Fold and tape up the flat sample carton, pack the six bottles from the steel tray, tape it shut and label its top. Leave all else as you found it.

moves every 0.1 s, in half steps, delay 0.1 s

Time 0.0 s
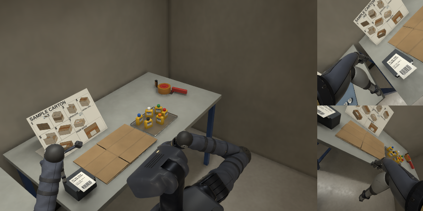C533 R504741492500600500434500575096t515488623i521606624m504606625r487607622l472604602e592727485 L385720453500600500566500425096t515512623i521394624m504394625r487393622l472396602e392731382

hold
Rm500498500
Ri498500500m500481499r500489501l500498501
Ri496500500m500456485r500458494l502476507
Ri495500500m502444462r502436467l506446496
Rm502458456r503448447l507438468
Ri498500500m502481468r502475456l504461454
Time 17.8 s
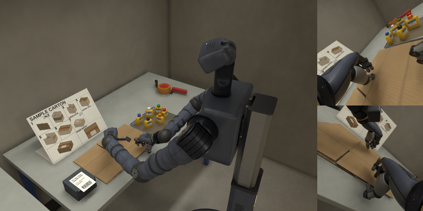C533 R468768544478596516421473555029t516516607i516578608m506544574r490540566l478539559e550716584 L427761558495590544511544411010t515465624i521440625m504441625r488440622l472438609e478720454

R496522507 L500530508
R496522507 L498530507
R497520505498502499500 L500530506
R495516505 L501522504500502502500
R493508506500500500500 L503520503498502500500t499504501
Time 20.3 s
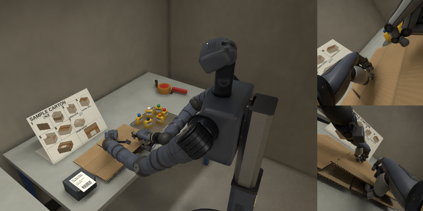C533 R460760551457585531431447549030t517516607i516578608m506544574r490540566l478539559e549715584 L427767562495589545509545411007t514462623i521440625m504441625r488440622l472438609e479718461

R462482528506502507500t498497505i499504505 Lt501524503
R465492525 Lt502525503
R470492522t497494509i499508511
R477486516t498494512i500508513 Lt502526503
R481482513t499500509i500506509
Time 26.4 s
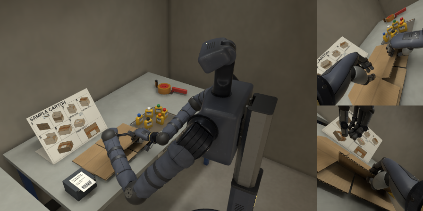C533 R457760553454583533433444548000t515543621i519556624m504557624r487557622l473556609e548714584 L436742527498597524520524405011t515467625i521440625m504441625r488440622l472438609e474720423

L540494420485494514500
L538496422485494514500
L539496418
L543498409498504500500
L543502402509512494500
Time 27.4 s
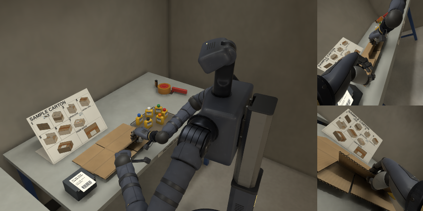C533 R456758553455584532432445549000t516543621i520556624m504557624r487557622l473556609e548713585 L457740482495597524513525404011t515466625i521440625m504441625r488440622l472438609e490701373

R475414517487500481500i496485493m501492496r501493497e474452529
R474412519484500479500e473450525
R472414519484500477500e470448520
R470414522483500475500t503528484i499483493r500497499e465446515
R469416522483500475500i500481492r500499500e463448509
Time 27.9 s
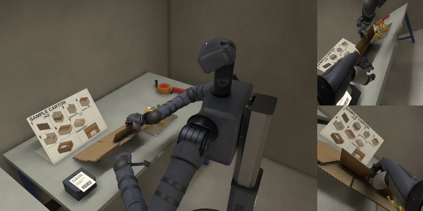C533 R451737557471593521424464554000t517544621i520557624m505556623r488554621l473556609e542702591 L458741480497597526512526404011t515466625i521440625m504441625r488440622l472438609e490698371

R469418522481500476500e462446505
R467420523481500474500e459444500
R465420523481500474500e455442495
R469426524483496473500
R475434523485490475500
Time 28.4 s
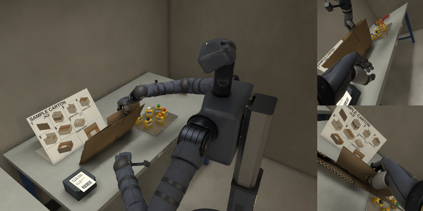C533 R443716563494600505419492558000t520544621i527556625m505556623r488555622l473556609e531687592 L458741480497597525512526404011t515466625i521440625m504441625r488440622l472438609e490698371

R483444521488484478500t499528484l501498499
R488452519491476482500
R494462518494472485500
R501468520496472484500i492481490l502499500
R506474523496472484500
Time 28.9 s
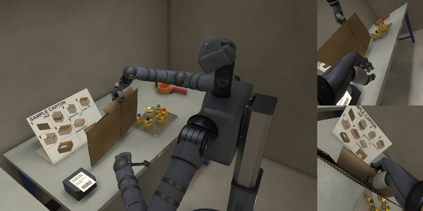C533 R439702568514599496411514543000t520544621i528556625m505556623r488555622l473555609e525676590 L458741480497597525512526404011t515466625i521440625m504441625r488440622l472438609e490698371

R510476524494470485500
R514480523495470487500i492480489m500492496
R517480525497470486500
R519482524496472483500
R519482524495472481500i494479489r500499500l498500500
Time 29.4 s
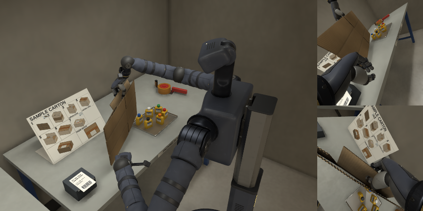C533 R442696574529596499406528516000t519544621i526557625m505556623r488555621l475555609e524670591 L458741480497597525512526404011t515466625i521440625m504441625r488440622l472438609e490698371

R517482525495474479500
R517484525495476479500
R513488517496484484500t501526485i498479490m500494497r500495498
hold
hold
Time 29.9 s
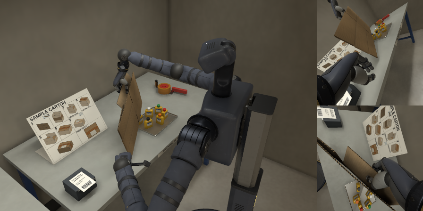C533 R447692581545589503411545495000t518545621i520558625m505555622r488553621l473555609e521664589 L458741480497597525512526404011t515466625i521440625m504441625r488440622l472438609e490698371

Rt501525485m500495498r501500500
hold
B502500507
Rt500525486m500496499r500499500 B506500522
R497500497 L500500498 B511500539
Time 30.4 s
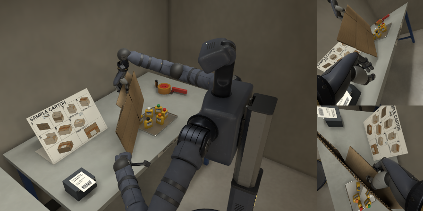C533 R447691580545589503411545494000t518546621i519559625m504554622r489551620l473555609e520664589 L458741479496597525513526404011t515466625i521440625m504441625r488440622l472438609e491698371

R495500495500498500500 L497502497 B515501553
R495500495t500525485m501495498r499503501 B517501563
R497500497 L499502496 B518501568
Rt500525486r500501500 B518501566
B517501560
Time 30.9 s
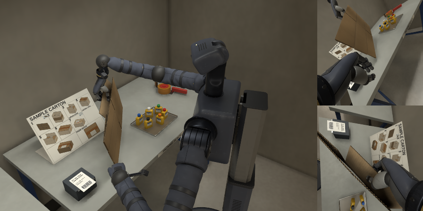C533 R421692556544589512414545476000t517545621i519559625m505554623r488552621l473555609e491664579 L451741460492597524531526408011t515466625i521440625m504441625r488440622l472438609e506698360

Rt499524486m500496498r500497499 B514501549
B510500533
R503498503 L501498504 B505500515
R506496507t499525486i501477489m500495498r500503501
hold
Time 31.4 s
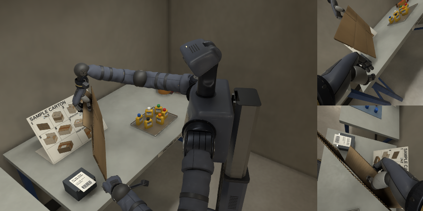C533 R403692534541589519419546463000t517545621i519559625m504555623r488550620l473555609e470664568 L449741444488597523545526415011t515466625i521440625m504441625r488440622l472438609e518698354

Rt499524486m500496498r500502500
Rr500498499
hold
Rm500494497r501497499 L500500500
hold
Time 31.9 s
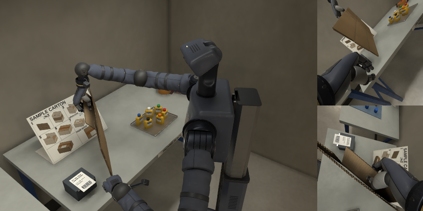C533 R404692535541589519419545463000t517545621i521558625m504556623r487552621l473555609e470664569 L449741444488597523545526414011t515466625i521440625m504441625r488440622l472438609e518698354

hold
Rr500499500
R500500500
R500522498
R500552498
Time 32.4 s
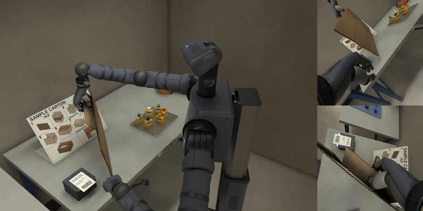C533 R404692535541589519419545463000t517545621i521558625m504555623r488553621l473555609e470664569 L449741444488597523545526414011t515466625i521440625m504441625r488440622l472438609e518698354

R500570498
R498570499t498525486r500500501
R500546498
R501518498
Rt499524486m501493497r500501500
